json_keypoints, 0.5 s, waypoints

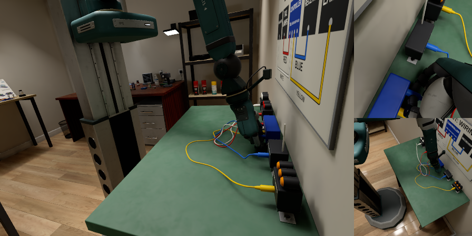R 613 27 28, 27 60 -76, 17 -80 -57, 0, tips 16 37 105, 19 58 108, 6 45 62. Base. Camera 716 -506 298, -58 75 -33, 81 57 -12
{"arm": {"points": [581.1, -44.4, 119.0, 611.3, 35.5, 34.1, 614.7, 19.5, 22.6], "thumb": [15.8, 37.4, 105.0], "index": [18.7, 58.4, 107.8], "middle": [6.3, 45.3, 62.4]}, "base": [0.0, 0.0, 0.000]}

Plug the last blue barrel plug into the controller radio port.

{"arm": {"points": [582.2, -44.2, 118.6, 611.4, 40.1, 36.8, 616.7, 15.4, 19.1], "thumb": [17.2, 29.5, 106.6], "index": [17.8, 65.4, 107.5], "middle": [6.3, 43.3, 69.4]}}
